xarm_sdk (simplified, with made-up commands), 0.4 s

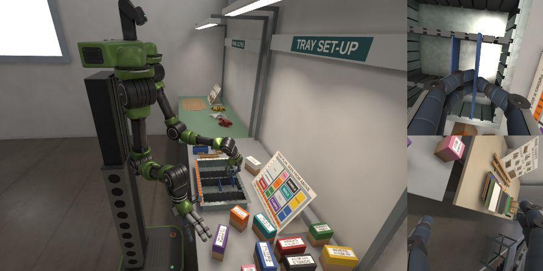R 299 -547 1135, 42 -65 -63, 35 -53 77, 126, tips 0 -75 146, 12 74 147, -12 74 147. L 560 -26 1001, -10 10 -99, 99 4 -9, 0, tips 0 7 144, 12 -6 146, -12 -6 146. Base. Camera 257 -1029 1791, 10 89 -45, 99 -10 2
right.set_servo_cartesian([299.3, -547.4, 1134.6, 129.3, 0.0, 33.2])
right.set_gripper_position(850)
right.move_thumb(0.0, -74.9, 145.6)
right.move_index(11.5, 73.7, 146.7)
right.move_middle(-11.5, 73.7, 146.7)
left.set_servo_cartesian([559.6, -25.6, 1001.0, -174.7, -6.0, 91.8])
left.set_gripper_position(0)
left.move_thumb(0.0, 7.4, 143.8)
left.move_index(11.5, -6.4, 145.8)
left.move_middle(-11.5, -6.0, 146.3)
base.move(0.0, 0.0, 0.0)

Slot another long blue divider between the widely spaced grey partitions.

right.set_servo_cartesian([299.2, -546.9, 1134.9, 129.3, 0.0, 33.3])
right.move_thumb(0.0, -74.8, 145.6)
right.move_index(11.5, 73.6, 146.8)
right.move_middle(-11.5, 73.6, 146.8)
left.set_servo_cartesian([559.6, -30.1, 998.9, -174.5, -5.6, 91.1])
left.set_gripper_position(2)
left.move_thumb(0.0, -14.7, 130.8)
left.move_index(11.5, 12.0, 135.9)
left.move_middle(-11.5, 14.9, 135.3)
base.move(0.1, 0.1, 0.0)
